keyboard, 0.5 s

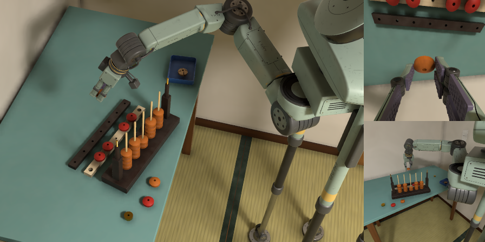R -162 1362 1303, -39 90 17, -40 0 -92, 35. Base. Camera 2300, 5 75 66, 100 -7 0

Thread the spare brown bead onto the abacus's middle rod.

> d88 r52 s55 e3 x6
